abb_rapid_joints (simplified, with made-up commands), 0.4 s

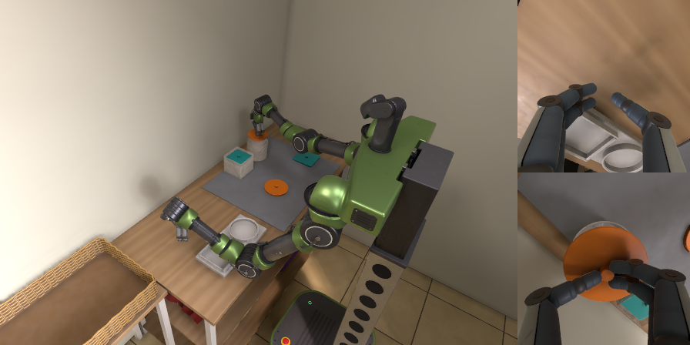R joints 18 64 41 -11 -69 -163, 794 -473 965, -4 2 -100, -82 57 5, 8, tips 0 -11 128, 12 16 130, -12 13 130. L joints 13 30 91 37 -101 126, 643 284 885, 0 0 -100, 58 -82 0, 21, tips 0 20 145, 12 -18 146, -12 -18 146. Torso joints 529. Base. Camera -120 918 2009, 42 -66 -63, -82 -57 5
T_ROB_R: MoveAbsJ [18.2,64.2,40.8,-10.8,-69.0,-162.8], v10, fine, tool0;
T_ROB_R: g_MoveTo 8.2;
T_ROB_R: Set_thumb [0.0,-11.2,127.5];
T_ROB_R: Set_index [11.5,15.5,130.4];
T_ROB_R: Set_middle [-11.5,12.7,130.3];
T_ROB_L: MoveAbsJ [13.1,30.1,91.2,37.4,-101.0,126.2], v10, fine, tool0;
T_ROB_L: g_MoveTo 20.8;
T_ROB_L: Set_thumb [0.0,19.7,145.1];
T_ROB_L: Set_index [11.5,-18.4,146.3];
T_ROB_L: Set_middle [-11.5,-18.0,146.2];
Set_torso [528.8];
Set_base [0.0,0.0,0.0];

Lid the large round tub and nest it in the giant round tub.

T_ROB_R: MoveAbsJ [18.1,62.3,35.2,-11.5,-61.5,-161.1], v150, fine, tool0;
T_ROB_R: g_MoveTo 0.0;
T_ROB_R: Set_thumb [0.0,-6.6,125.4];
T_ROB_R: Set_index [11.5,8.8,126.4];
T_ROB_R: Set_middle [-11.5,7.2,127.3];
T_ROB_L: MoveAbsJ [13.2,30.1,91.3,37.4,-101.0,126.2], v10, fine, tool0;
T_ROB_L: g_MoveTo 21.0;
T_ROB_L: Set_thumb [0.0,19.8,145.1];
T_ROB_L: Set_index [11.5,-18.5,146.3];
T_ROB_L: Set_middle [-11.5,-18.8,146.2];
